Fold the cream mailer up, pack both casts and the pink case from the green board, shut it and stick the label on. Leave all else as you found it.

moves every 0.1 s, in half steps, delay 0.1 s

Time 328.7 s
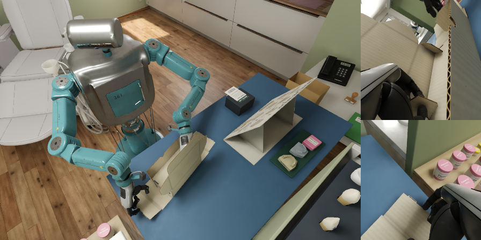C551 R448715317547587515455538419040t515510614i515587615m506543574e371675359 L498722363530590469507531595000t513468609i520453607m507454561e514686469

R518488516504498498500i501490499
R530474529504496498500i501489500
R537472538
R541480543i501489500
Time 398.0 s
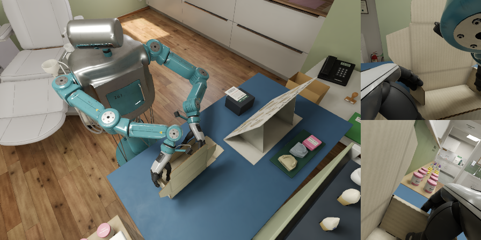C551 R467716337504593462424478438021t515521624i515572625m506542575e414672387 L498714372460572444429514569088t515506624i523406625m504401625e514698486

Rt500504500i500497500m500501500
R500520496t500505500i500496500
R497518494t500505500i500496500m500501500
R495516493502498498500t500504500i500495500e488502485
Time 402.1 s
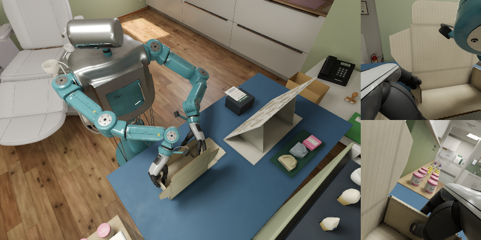C551 R465716335505592462424479438000t516538623i516557625m507545562e411672384 L498714372460572443429515569096t515510624i521397625m504396625e514698486

Rt502525489i505474487
Li495496497
Li495496497
Li495496497
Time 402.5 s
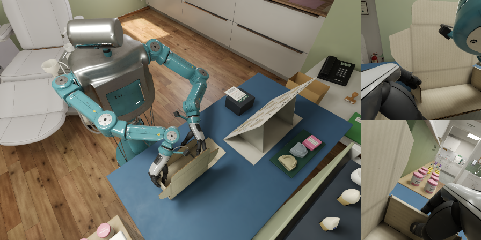C551 R465716335505592462424479438000t516539623i517557625m507545562e411672384 L498714372460572443429515569096t515510624i521397625m504397625e514698486

R500528498t502522491i504476489 Li495495497
R500532498t501519492i503478490 Li495495496
R500534498t501518493i503480491 Li494494496
R500536498t501517493i503481492 Li494494496m503503501
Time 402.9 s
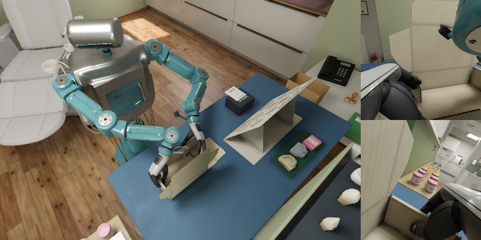C551 R465717335505592462424479439000t517539623i519557625m507545562e411672384 L498714372460572443429515569096t515510624i521396625m504396625e514698486

Rt500516494i500482492 Li494493496
R502536496 Li494493496
R502538496502498500500t499516494i495483492 Li495493496
Rt500515495 Li495492496
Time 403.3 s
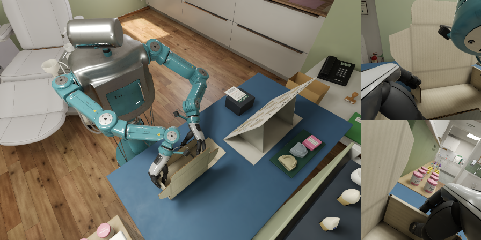C551 R465717335505592462424479438000t517538623i518557625m507546561e411672384 L497714372460572444429515569096t515510624i521396625m504396625e514698486

Ri501483493 Li495492495
Li494492495
R500540498 Li494492495m503504501
Li494491495
hold
Li495491495
Li495491494m504505500
hold
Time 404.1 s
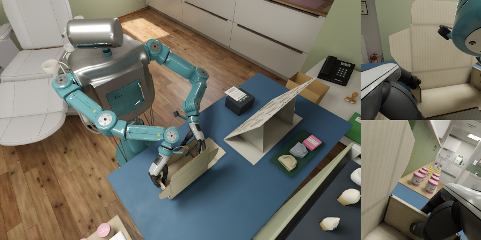C551 R465717335505592462425479438000t517538623i516557625m507546561e411672384 L497714372460572444430515569096t515510624i521395624m504396625e514698486

Lm503504500
Li495495497
L504496496i495497499m502502501
L506486497i496500501m501500501
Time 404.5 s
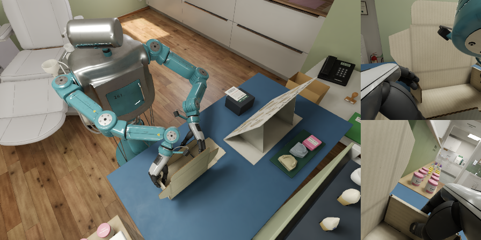C551 R465717335505592462425479438000t517538623i516557625m507546561e411672384 L497714372460572443430516569096t515510624i520389620m506400625e514698486

L506468503i499503502m500498500
L508454513i501506504m499498500
L510448519i502507503m499497499
L513444523i502507503m499498499
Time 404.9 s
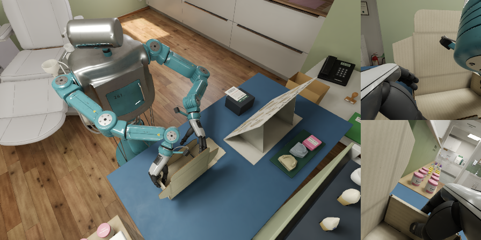C551 R465717335505592462425479438000t517539623i516557625m507546561e411672384 L499706375460572443429515569096t515510624i519392623m505399626e517694488

L510458517i502504502
L505482505m499499500
hold
hold
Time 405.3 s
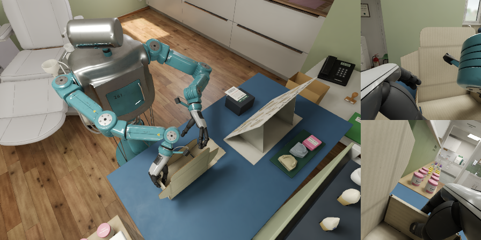C551 R465717335505592462425479438000t517539623i516557625m507546561e411672384 L500698378460572444429515569096t515510624i521397625m504397625e519691489

hold
hold
L503504494
L505506491
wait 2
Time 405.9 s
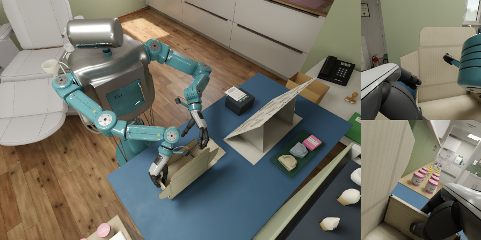C551 R465717335505592462425479438000t517539623i516557625m507546561e411672384 L500699378460572444429515569096t515510624i521397625m504397625e518691489

hold
Lm500502500
Li498499500m500519498
Lt500501500i496498499m500543484
Lt500502499i495498499m501554461
Lt500502499m502539457
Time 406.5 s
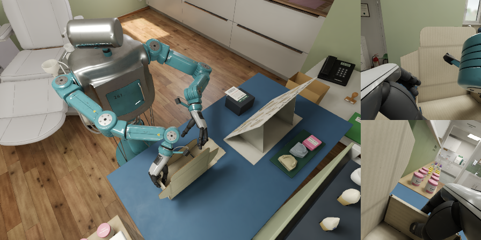C551 R465717335505592462425479438000t517539623i516557625m507546561e411672384 L500699378460572444429515569078t515511623i517396625m504439609e518691489

Li498498499m502517469
Lm501504487
Lm500502493
Lm500500495
